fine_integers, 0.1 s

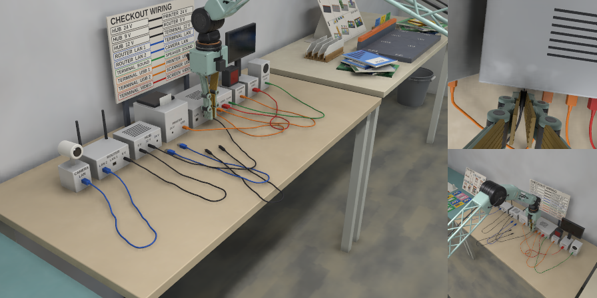R 1018 9 852, 0 0 -100, 2 -100 0, 9. Base. Camera -14 1279 1567, 54 -70 -47, -80 -60 -1
101790,911,85222,-31407,-305,65,899,0,0,0

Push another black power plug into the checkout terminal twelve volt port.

102301,911,85122,-31408,-305,63,0,-6,-1,3
